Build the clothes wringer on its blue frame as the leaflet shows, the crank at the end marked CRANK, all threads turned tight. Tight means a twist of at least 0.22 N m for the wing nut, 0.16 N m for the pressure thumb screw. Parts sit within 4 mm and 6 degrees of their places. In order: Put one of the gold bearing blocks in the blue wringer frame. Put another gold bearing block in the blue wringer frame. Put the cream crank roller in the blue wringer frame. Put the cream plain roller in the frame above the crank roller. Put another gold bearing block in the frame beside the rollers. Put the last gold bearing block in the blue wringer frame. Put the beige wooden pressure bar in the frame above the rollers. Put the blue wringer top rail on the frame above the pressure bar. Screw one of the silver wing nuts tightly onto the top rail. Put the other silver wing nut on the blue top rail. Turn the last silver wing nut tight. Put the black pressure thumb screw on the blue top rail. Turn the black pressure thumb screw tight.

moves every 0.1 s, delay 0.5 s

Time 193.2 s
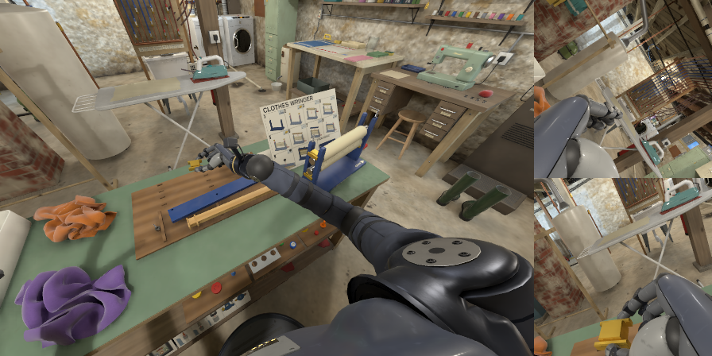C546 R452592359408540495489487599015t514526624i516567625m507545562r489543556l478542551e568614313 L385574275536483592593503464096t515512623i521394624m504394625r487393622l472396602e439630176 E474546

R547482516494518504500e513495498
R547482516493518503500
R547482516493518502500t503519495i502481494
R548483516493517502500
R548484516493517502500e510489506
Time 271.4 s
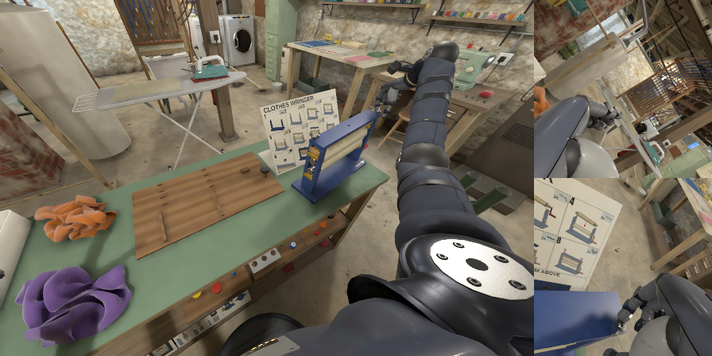C546 R612579415500600500494500600023t515521625i516574626m506544574r490541566l479540559e593571327 L385575275536483592593503464096t515512623i521394624m504394625r487393622l472396602e439629176 E474546

R479500514i502493500
R489500520i502495500 L498501500
R501501522500499500500
R514502515i500503501
R522502505i499505501
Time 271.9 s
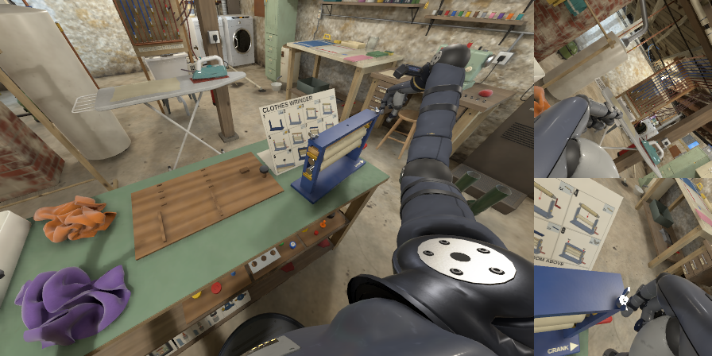C546 R609579408500600500496500600024t515520625i514576625m506544574r490541566l479540559e593578325 L385574275536483592593503464096t515512623i521394624m504394625r487393622l472396602e438630176 E474546

R522500493i499506501
R516499483
R506500479i499501500
R496500479i499497499 L501499500
R485500485i500493499
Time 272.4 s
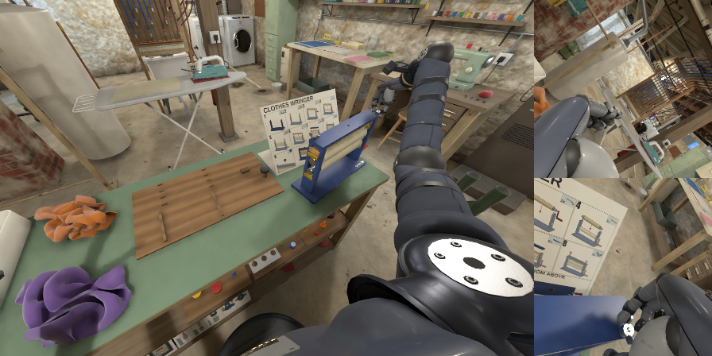C546 R610580416500600500494500600021t515520625i516569625m506544574r490541566l479540559e591570329 L385575275536483592593503464096t515512623i521394624m504394625r487393622l472396602e439629176 E474546

R477500495i501491499
R477500508i502492500 L498501499
R483500517i502494500
R493501521
R506502520i500503500
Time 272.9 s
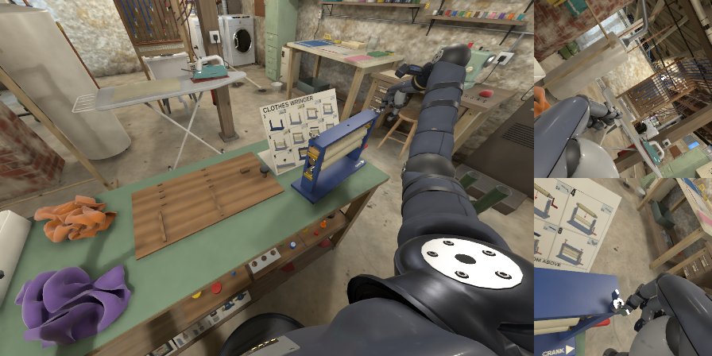C546 R613580409500600500495500600026t515520625i514579626m506544574r490541566l479540559e594577324 L385574275536483592593503464096t515512623i521394624m504394625r487393622l472396602e438630176 E474546

R517502511500499500500i500505501
R523501499i499506501
R520500488i499506501
R513499480
R501499478 L501499500
